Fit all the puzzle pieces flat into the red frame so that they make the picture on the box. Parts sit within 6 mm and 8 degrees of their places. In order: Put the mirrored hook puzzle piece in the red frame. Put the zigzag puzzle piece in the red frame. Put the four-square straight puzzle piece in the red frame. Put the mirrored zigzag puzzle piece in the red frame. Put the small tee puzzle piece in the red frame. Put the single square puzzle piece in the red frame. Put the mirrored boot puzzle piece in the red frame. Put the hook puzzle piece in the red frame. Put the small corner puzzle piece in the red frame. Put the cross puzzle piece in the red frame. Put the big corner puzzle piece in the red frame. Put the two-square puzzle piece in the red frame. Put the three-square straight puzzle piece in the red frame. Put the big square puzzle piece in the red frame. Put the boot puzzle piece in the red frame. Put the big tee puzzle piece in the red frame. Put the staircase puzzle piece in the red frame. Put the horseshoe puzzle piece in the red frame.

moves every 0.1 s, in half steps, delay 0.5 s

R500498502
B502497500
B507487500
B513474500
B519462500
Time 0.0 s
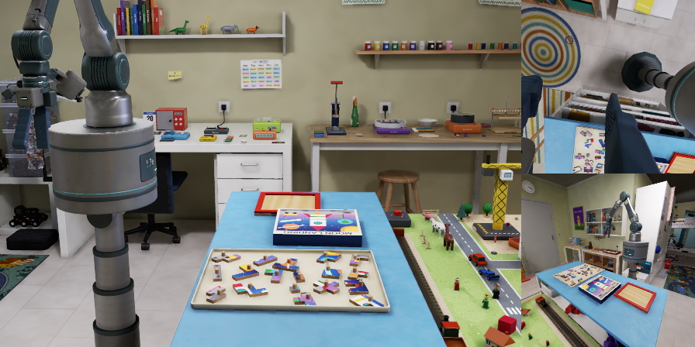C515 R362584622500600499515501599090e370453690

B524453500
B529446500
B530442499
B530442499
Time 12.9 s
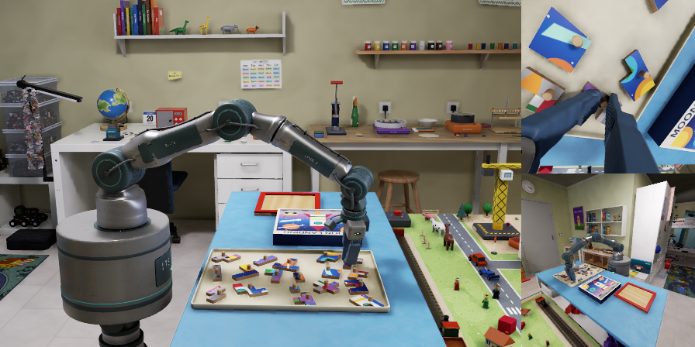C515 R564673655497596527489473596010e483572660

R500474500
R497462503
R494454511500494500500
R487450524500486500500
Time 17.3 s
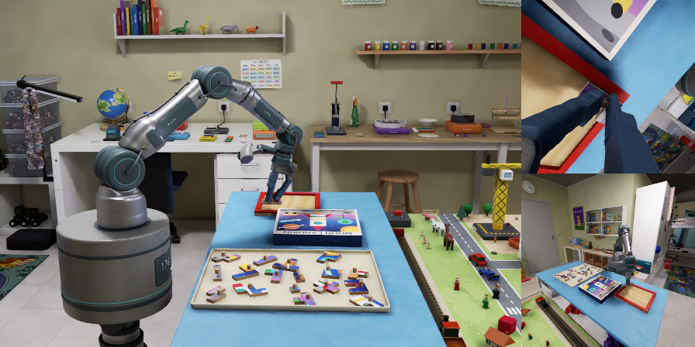C515 R507665776472596491409471470010e460552734

R496514501500500498500
R495520503
R495518503
R496516501
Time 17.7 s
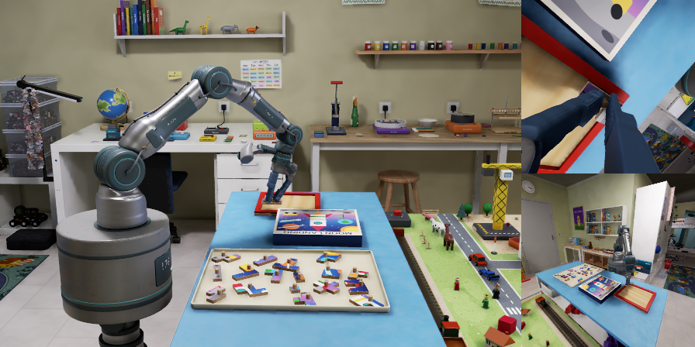C515 R507665776472596491409471470010e460552734

R498512500
R498508498
R497506495
R495504497
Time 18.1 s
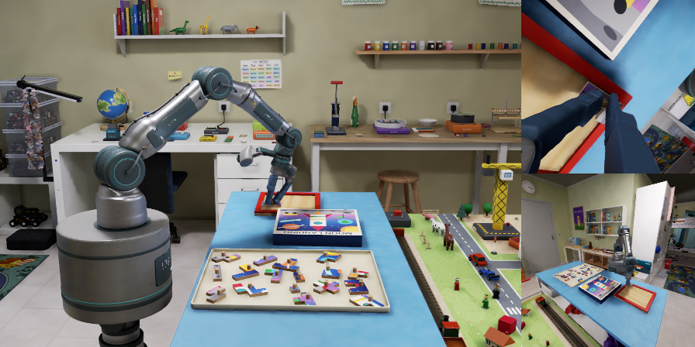C515 R506668777473596491409472470010e460554735

R497504497
hold
hold
hold
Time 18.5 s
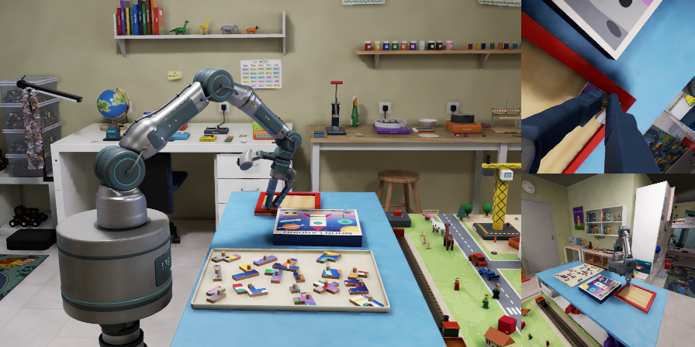C515 R506671777473596491409472470010e461555736

R498498498500498500505
hold
hold
R496498499
hold
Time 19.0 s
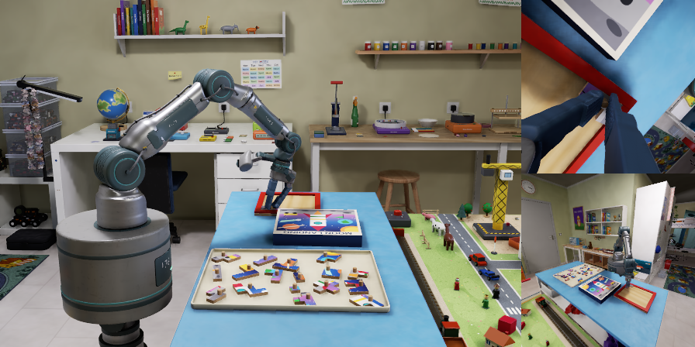C515 R506672777473596491409472470010e461555736

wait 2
R498494500
R498488500
R498478498
R497470495
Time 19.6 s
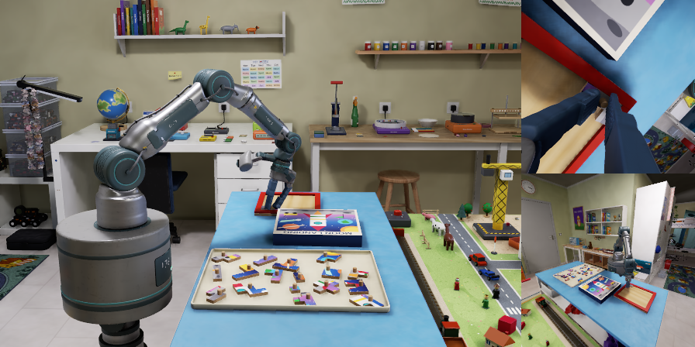C515 R506672776473596491409471469015e461555736

R494460489500502498500
R491454476
R484452452
R475460425
R466472401500502500500
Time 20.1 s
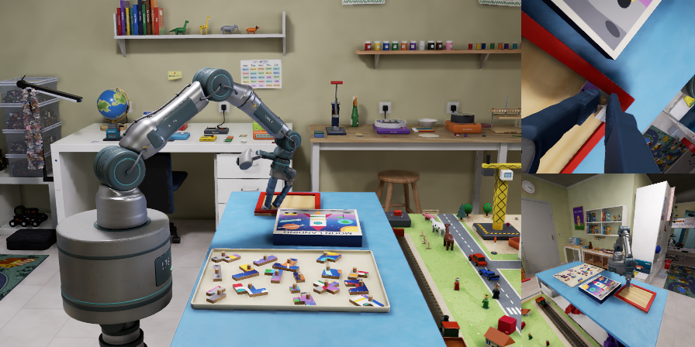C515 R506669776473596491409471469015e460553735

R461484385
R461492377500504502500
R461496377
R459498377
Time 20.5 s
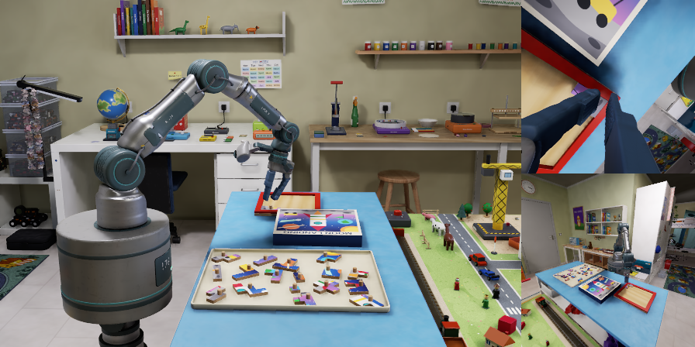C515 R503660768474596491409472470015e456544729

R459498377498502500500
R459496377
R461496377498502500500
R461498377498502500500
